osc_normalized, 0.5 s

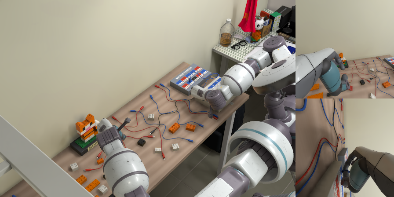R 647 -280 56, 27 -77 -58, 96 25 10, 0, tips 24 45 133, 29 69 136, 9 56 79. L 637 399 278, 0 -58 -82, -100 0 0, 8, tips 25 -38 133, 26 -78 135, 9 -54 93. Camera -244 1157 1560, 50 -54 -68, -74 -67 -1

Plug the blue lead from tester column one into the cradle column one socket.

[-0.009, -0.004, -0.035, 0.000, 0.000, 0.000, 1.00, 0.000, 0.000, 0.000, 0.000, 0.000, 0.000, 0.000, 0.000, 0.000, 0.000, 0.000, 0.000, 0.000, 0.000, 0.000, 0.86, 0.000, 0.000, 0.000, 0.000, 0.000, 0.000, 0.000, 0.000, 0.000]
